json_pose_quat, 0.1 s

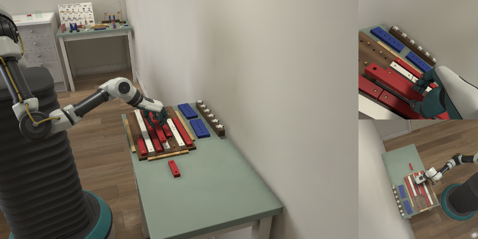R 466 -409 67, 9 -3 -100, 96 -24 10, 17, tips 15 31 124, 23 62 126, 6 62 125, -10 43 56, -22 42 51. Base. Camera 51 -1358 663, 42 76 -49, 87 -50 -4
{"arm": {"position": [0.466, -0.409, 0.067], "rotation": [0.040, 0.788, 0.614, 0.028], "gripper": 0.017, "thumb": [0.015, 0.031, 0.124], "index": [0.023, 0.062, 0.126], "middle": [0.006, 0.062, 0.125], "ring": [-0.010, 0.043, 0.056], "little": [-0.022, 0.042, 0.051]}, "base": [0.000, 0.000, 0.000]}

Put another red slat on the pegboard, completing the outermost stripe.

{"arm": {"position": [0.458, -0.388, 0.067], "gripper": 0.002, "thumb": [0.017, 0.051, 0.118], "index": [0.022, 0.052, 0.123], "middle": [0.006, 0.053, 0.121], "ring": [-0.010, 0.044, 0.056]}}
